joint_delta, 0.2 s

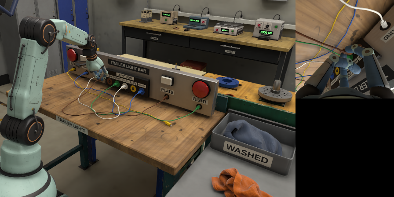R joints -15 3 99 -9 44 14, 519 117 952, 38 5 -92, 92 9 38, 18, tips 0 28 100, 12 3 143, -11 2 142. Torso joints 93. Base. Camera -487 -884 1485, 76 50 -42, 57 -82 4

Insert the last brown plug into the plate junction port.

R510536447481519543485t500500501i485499493m514499493 B500500500
